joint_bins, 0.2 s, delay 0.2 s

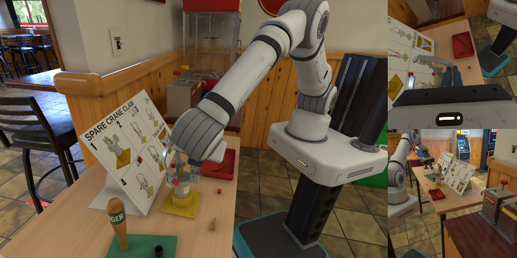R joints -26 47 75 -29 98 159, 579 129 1110, -31 -68 -66, -83 54 -17, 4. Torso joints 605. Base. Camera 751 558 1423, -29 -84 -46, -95 32 1

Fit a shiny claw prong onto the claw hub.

127 134 121 125 136 127 0 128 128 128 128
